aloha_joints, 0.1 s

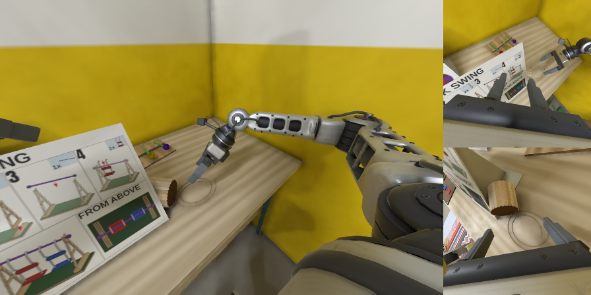R joints 69 64 -74 108 -73 56 -14, 446 -166 875, 15 65 -74, 77 -55 -32, 104. L joints 107 53 -67 124 -86 76 37, 409 99 1119, 54 -46 -71, -65 -76 0, 44. Torso joints 328. Base. Camera 113 -47 1217, 68 -44 -59, -54 -84 0
[1.869, 0.924, -1.176, 2.163, -1.505, 1.335, 0.644, 0.40, 1.198, 1.120, -1.288, 1.885, -1.267, 0.980, -0.246, 0.95, 0.328, 0.000, 0.000, 0.000]

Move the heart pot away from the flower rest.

[1.869, 0.923, -1.176, 2.163, -1.505, 1.335, 0.644, 0.40, 1.183, 1.117, -1.319, 1.997, -1.320, 0.950, -0.057, 0.95, 0.328, 0.000, 0.000, 0.000]
